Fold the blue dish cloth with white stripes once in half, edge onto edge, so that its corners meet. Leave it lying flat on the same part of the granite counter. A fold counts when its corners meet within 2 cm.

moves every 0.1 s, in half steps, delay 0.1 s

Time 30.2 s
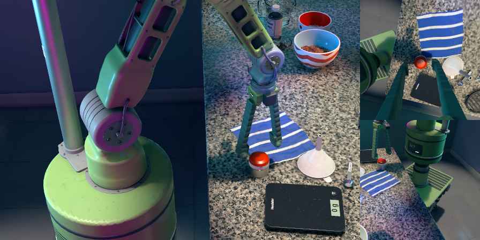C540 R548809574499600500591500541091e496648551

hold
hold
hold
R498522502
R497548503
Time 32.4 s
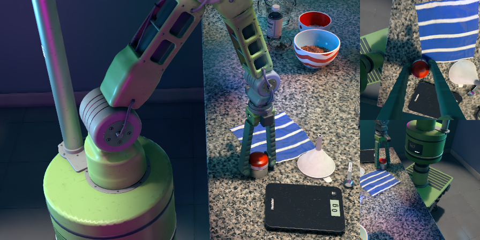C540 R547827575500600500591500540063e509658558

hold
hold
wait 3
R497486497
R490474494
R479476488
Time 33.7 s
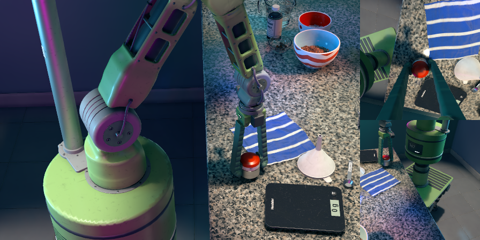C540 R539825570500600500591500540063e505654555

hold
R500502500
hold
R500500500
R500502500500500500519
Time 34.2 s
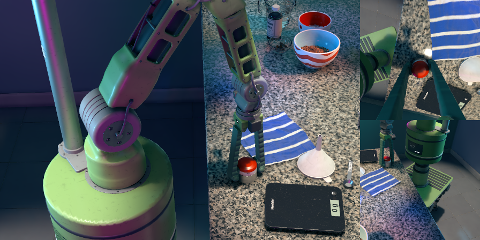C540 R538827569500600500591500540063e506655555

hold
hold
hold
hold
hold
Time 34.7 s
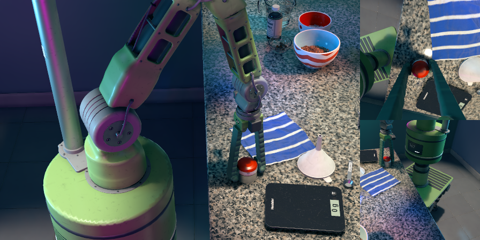C540 R538828569500600500591500540071e506655556

hold
hold
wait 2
R500496500
R500484500
R500470500
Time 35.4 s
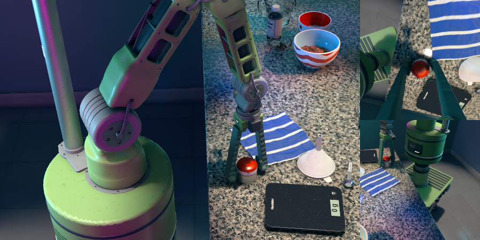C540 R538826569500600500591500540082e505654555

R500454500
R500444500504500501500
R502444502507500503500
R502452502507498505500
R502474502
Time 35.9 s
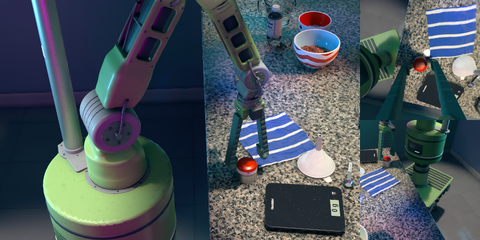C540 R539813570499600504591500541082e495646549

R502492500
hold
hold
R513494511512500506460
R526488523523502511460
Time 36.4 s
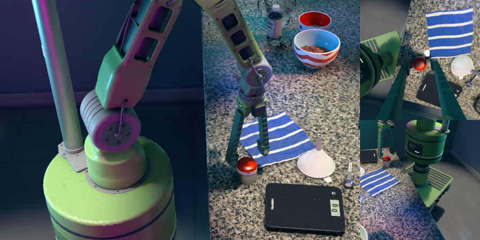C540 R539811570497600505591500541082e494646548

R537488527530502514460
R537494529531500511500
R536504531531500511460
R533512529529500512460
R532518526527500510464
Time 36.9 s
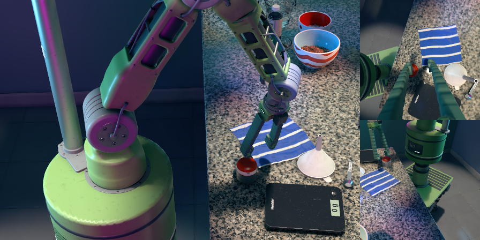C540 R548810578485594532591501541055e506651542

R525518521522500507500
R515510513513500503500
hold
R498500500
hold
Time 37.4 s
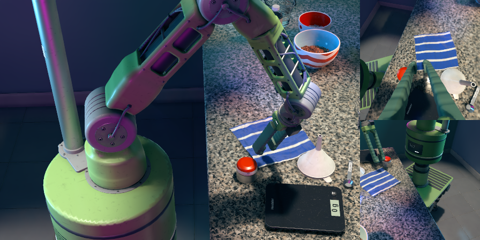C540 R553813582480588543591500541024e517659539

hold
hold
R500522500500502500496
R500546500
R500558500500502500500
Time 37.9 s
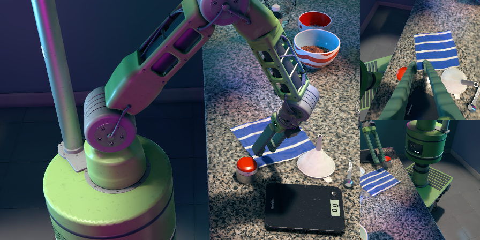C540 R553816581481588544592500540024e518660539

R498558498500502500500
R496548499
R496536499
R498520498
hold
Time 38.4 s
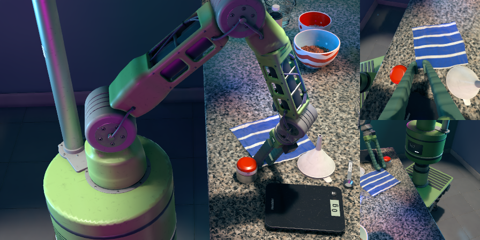C540 R552829581481588544592500540020e527669540

hold
R500504500500500500490
R500504500500500500490
R500504500500500500490
hold
hold
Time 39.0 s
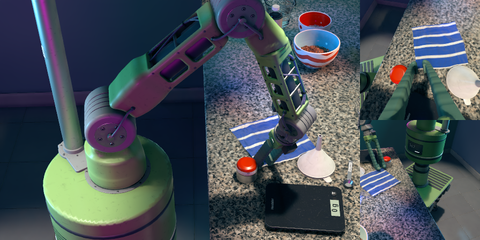C540 R552829581481588544592500539020e527669540

R500504500500500500491
R498504500500500500494
R498504500498500500495
hold
hold
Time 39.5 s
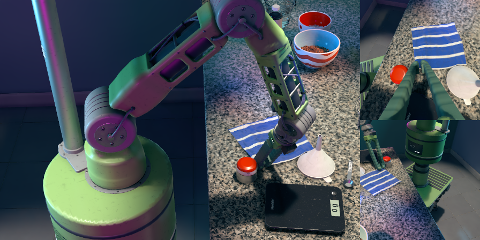C540 R552829581482588544592500539004e526669540

hold
hold
hold
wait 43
R502484508498500500500
R506462517494500499500
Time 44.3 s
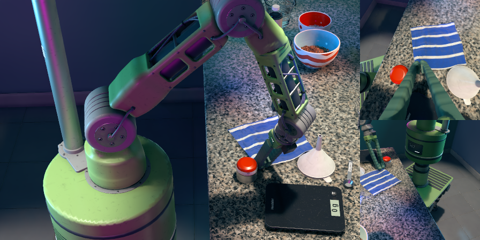C540 R552828582481588543592500539000e525668540

R506442525489500496500
R505432532487500495500
R504432538486500493500
R502438545484500493500
R495446552482500494500
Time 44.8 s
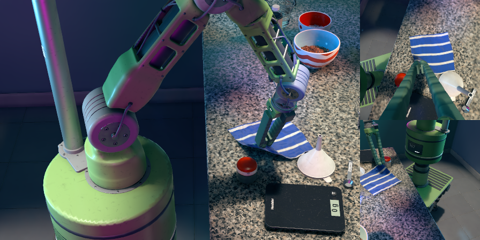C540 R553812590486593533592500539000e513657547

R493452559480500492500
R490460564478500493500
R488466564480500492500
R488474556482500492500
R491480543487500495500
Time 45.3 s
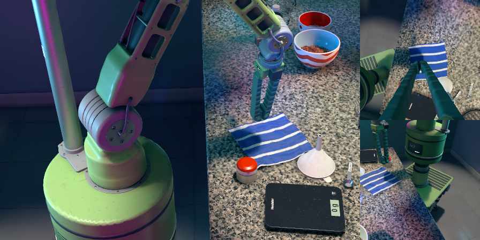C540 R551801606494599514592500540000e498651558

R495490524493502497500
R499498506
hold
hold
R510518498498500500525
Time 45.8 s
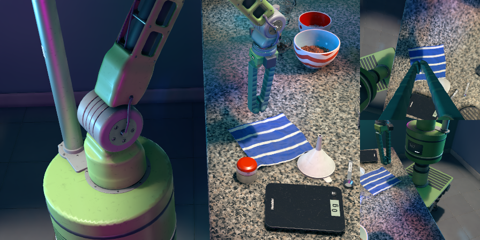C540 R550799610496600509592500539000e495650563

R521536495495500497500
R532554495491500496500
R536566494491500496500
R536576494491500496500
R531578493493500495500
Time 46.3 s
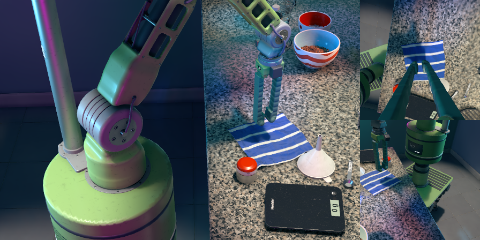C540 R558814609498600501592501539024e506660570

R523574495
R516566496
R510550498
R506532501
R504516509
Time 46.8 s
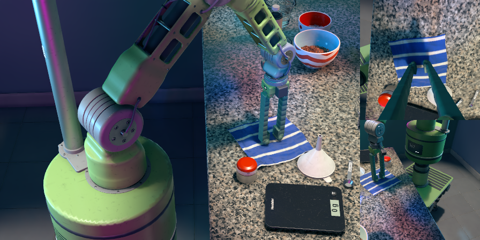C540 R562830608500600500592501539025e514670575

R506506517
R509504521
R509502521
hold
R501504504
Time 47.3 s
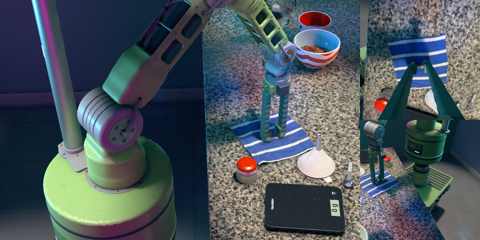C540 R564830612500600500592500539025e515672577

hold
hold
R499478496502500502500
R495454487507500503500
R487448470518500506500
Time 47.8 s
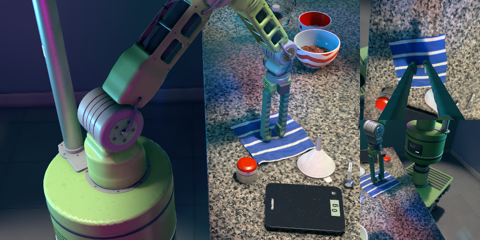C540 R563825611499600502592500539025e513669574

R482456455527500512500
R483468451534500515500
R481478453535500517500
R479486453535498517500
R481494453534498515500
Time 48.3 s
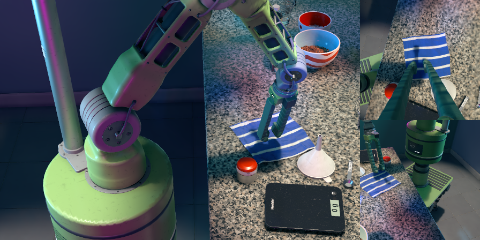C540 R558817598487594531592500539025e516661554

R481502453534500515500
R479508453534500515500
R482512455532498513500
R485512460527498510500
R491506477516500507500
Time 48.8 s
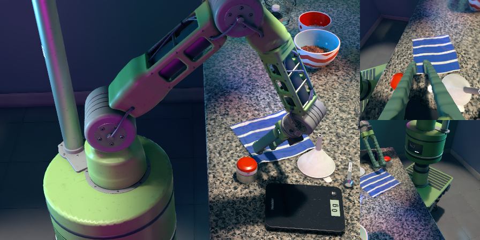C540 R553819586476578558592500539025e528670535

hold
hold
hold
R500522498498502500500
R498544498498504500500
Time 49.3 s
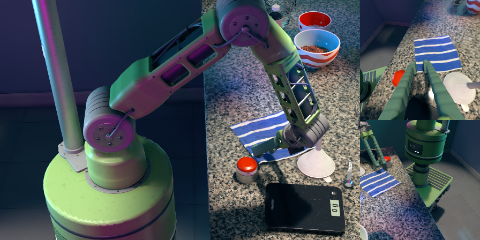C540 R553820585475576560592500539025e529671534

R500546500
R500536500500502500500
R500520498
hold
hold
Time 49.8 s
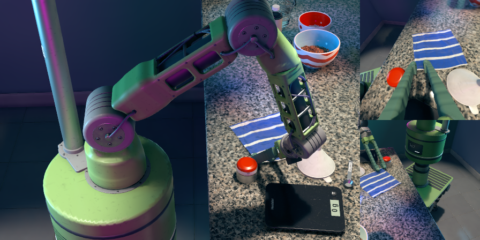C540 R553828585476576560593500537025e533677534

R500504502500500500490
R500504502500500500490
R500504500498500500490
hold
R498504500500500500490
R498504500500500500492
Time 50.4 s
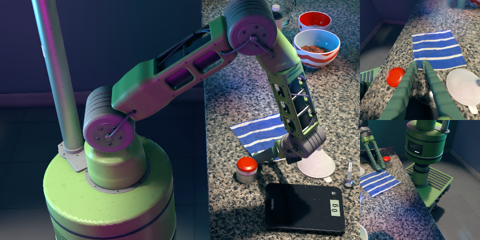C540 R553828585476576560593500537011e533677534

R498504500500500500494
hold
hold
hold
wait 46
R500484508494500499500
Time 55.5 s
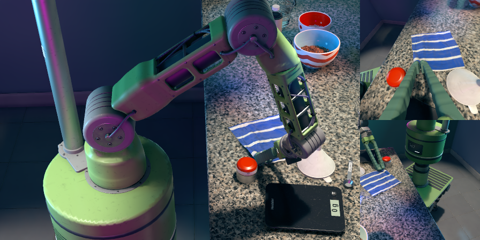C540 R553828585477576560593499537002e533677534

R501462514485500497500
R501442522480500494500
R500434529476500493500
R500434535474500492500
R499438543473498490500
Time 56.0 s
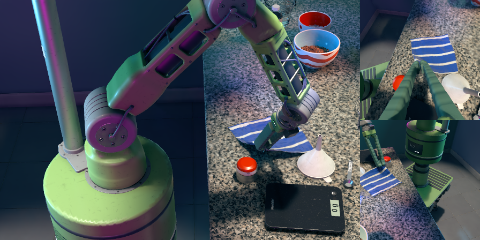C540 R553816590481586546593501537002e521664541

R493446551471498490500
R490454558469500491500
R489462562471500490500
R489468562473500488500
R491474553477502489500
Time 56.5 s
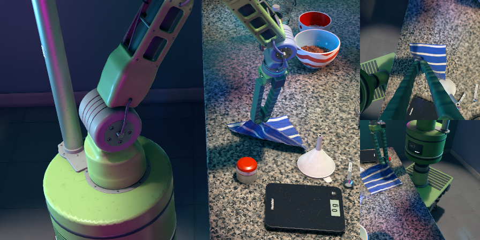C540 R551802605491597520593501537002e501652556

R493482543482502492500
R497492523
R499498506
hold
hold
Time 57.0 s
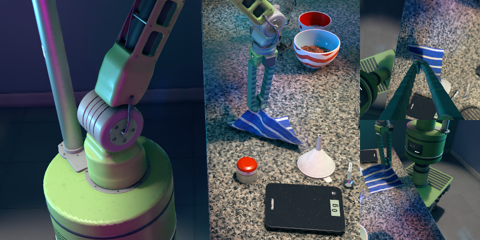C540 R549799613496599509593500537002e495651564

R500500500500500500500
R500500500
hold
hold
hold
R494512501491502488500
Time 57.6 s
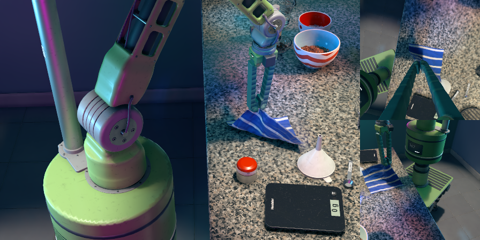C540 R549799613496599510593500537002e495651564

R486522503482502475500
R483524508481502469500
R487524507482504467500
R489524505482504467500
R485524507481502469500
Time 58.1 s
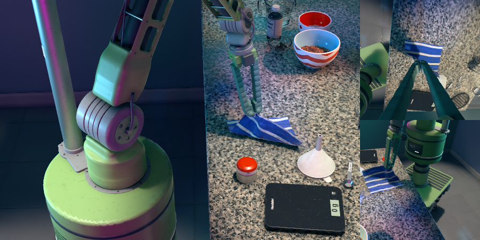C540 R546805614520598495592483536002e488650571

R487524507481502469500
R491522506483504471500
R495512505492502481500
hold
hold
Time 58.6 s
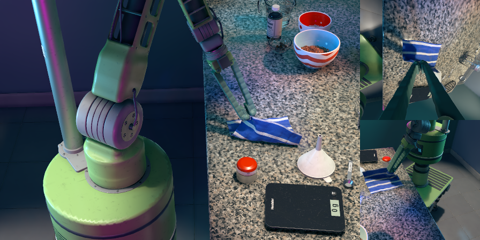C540 R543810616542589482587467537002e482655585

R502500498500500500500
hold
R500500500
hold
hold
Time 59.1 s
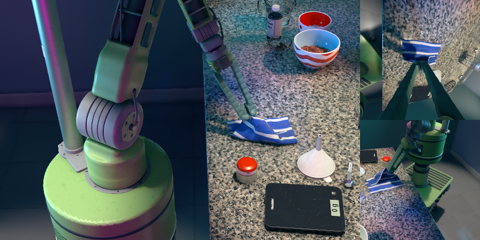C540 R544810615542589482587467537002e482655585

hold
R497504507487502497500
R495508515472504494500
R493512522466504493500
R494510520466504493500
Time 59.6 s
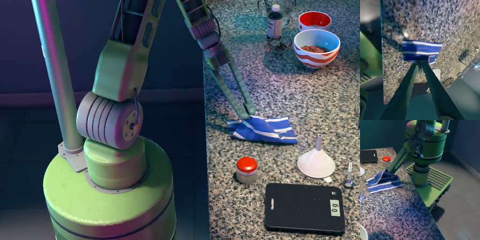C540 R543811618544583466587471541002e481664596

R493508516468504493500
R494510518468504493500
R494510518468504493500
R496510517468504493500
R494510518468504493500
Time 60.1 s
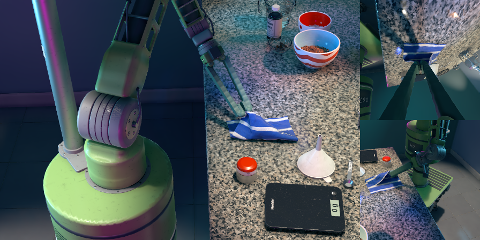C540 R541814623546566441587479545002e481685614

R494510518466504493500
R495508515468504493500
R495508513470504494500
R496504509481502496500
R498502502
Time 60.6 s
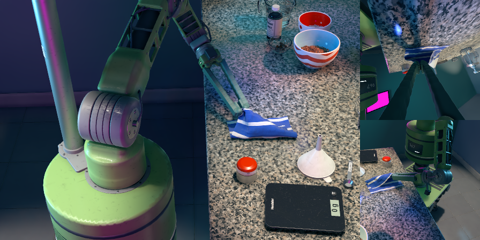C540 R539816627546545423588488545002e480710626

hold
hold
hold
hold
R494510508493504506500
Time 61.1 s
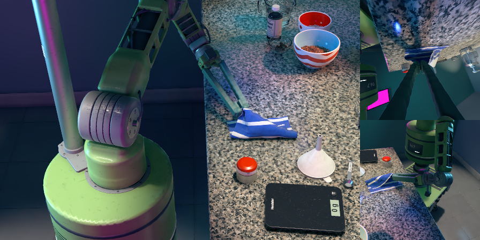C540 R539816627547545424588487546002e480710626

R487524517489510513500
R482532520489512515500
R479530517491510514500
R478528513496506511500
R484526510499504506500
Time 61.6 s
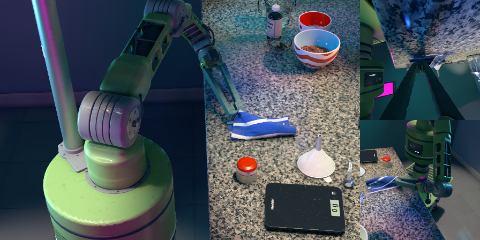C540 R534823632534543416592502539002e482728629

R491514506
hold
R498500500
hold
R500500500502500502500
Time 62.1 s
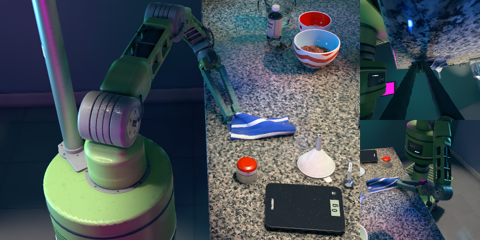C540 R533825632533543416593502538002e481730629

R495504503511500502500
R487508505521500501500
R483506506525500503500
R485506505521500503500
R491504504513502503500
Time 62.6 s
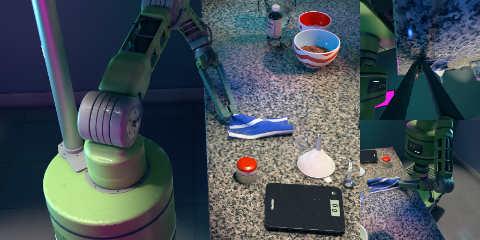C540 R530826633533556424592498538002e480716627

hold
hold
R500500500500500500500
R500500500500500500524
hold
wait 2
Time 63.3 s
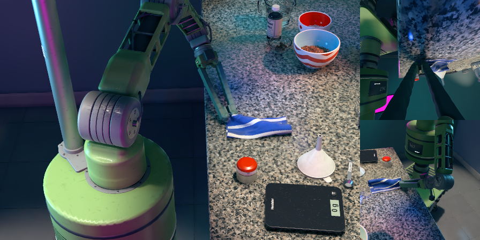C540 R529826634532558425593498538002e481714627

hold
hold
hold
hold
hold
